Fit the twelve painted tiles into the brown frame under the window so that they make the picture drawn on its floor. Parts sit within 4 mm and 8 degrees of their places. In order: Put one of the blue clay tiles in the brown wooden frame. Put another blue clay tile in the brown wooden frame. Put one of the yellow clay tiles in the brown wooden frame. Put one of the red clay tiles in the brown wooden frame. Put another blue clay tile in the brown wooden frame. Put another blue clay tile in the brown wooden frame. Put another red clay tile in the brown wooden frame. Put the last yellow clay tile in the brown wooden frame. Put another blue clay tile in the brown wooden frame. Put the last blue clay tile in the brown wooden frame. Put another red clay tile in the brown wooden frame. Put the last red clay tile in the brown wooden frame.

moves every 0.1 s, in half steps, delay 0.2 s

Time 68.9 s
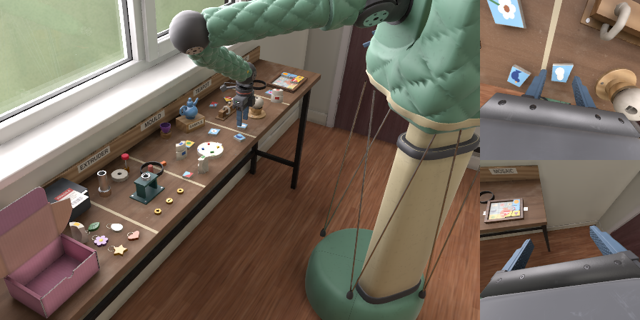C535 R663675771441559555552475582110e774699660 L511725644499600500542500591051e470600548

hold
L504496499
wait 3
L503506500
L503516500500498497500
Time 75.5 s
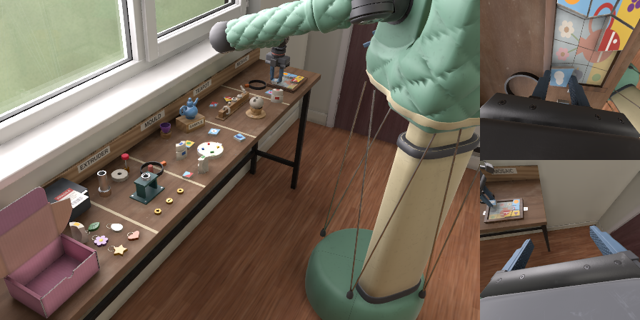C535 R663675772441559555552475582110e774699659 L553726751501600499583499444037e491637645

L502502499
L500500497
hold
hold
L500500497500500500510
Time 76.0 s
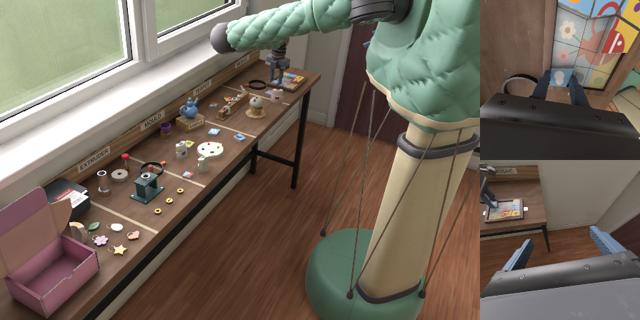C535 R663675772441559555552475582110e774699659 L553728751500600500584500445037e492638646

L500500497500500500507
hold
hold
L500494497
L500484497
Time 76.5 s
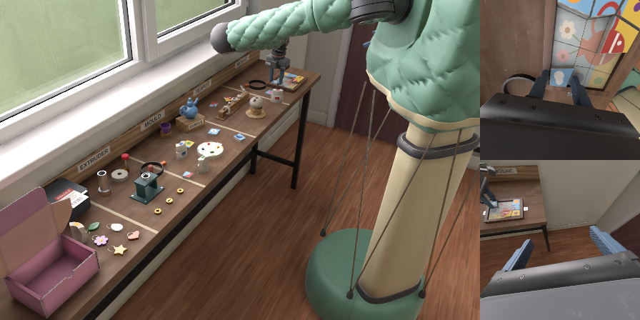C535 R663675772441559555552475582110e774699659 L553728751500600500584500445044e492638646

L496474491499502498512
L486470475502506499500
L475468456502510499500
L467466443502514499500
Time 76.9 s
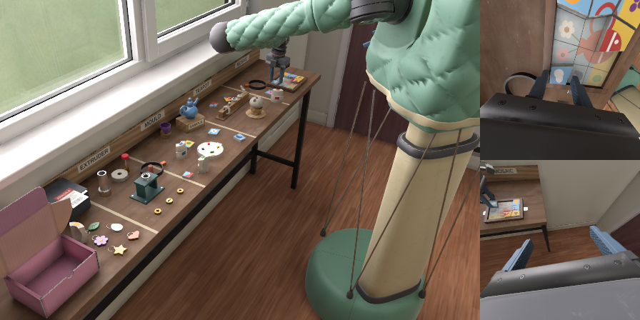C535 R663675772441559555552475582110e774699659 L552725750501600499583499444055e490636643

L461466432502516499500
L455468421502518499500
L450468415500522497500
L446468408500524497500
